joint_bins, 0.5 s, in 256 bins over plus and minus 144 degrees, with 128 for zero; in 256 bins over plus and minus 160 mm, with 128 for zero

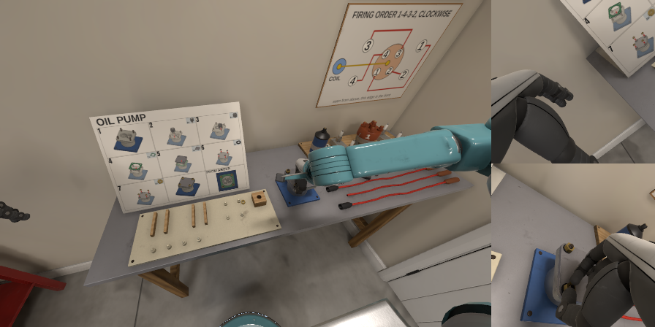R joints 103 60 -109 137 44 -88 108, 443 -259 61, 0 0 -100, 90 -44 0, 2, tips 18 34 106, 18 58 108, 7 45 63. L joints 49 111 -44 134 77 -46 40, 398 410 150, 0 0 -100, -100 0 0, 96, tips 15 12 123, 21 -106 124, 4 -106 125. Torso joints 252. Base. Head -14 44. Camera 170 -20 480, 69 -18 -70, -25 -97 0

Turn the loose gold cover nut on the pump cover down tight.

134 111 123 112 157 116 172 1 128 124 130 127 133 131 128 128 128 128 128 128 128 128 128 128 255 128 128 128 128 128 128 128 128 128 128 128 128 128 128 128
